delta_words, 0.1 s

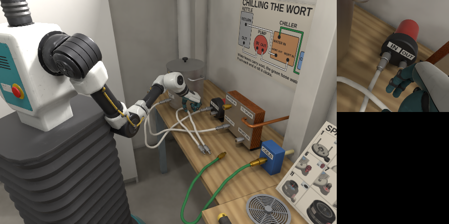R 78 620 1066, -10 98 15, 95 5 31, 27, tips 15 26 124, 24 68 125, 6 68 125, -10 40 66, -21 39 60. Base. Camera 726, -3 51 86, 100 5 0

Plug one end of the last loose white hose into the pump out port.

R right 12 down 3 near 50 tipnear 5 ccw 1 tipright 4 open 1t500500500i500500500m500499500r500500500l500500500 B500500500
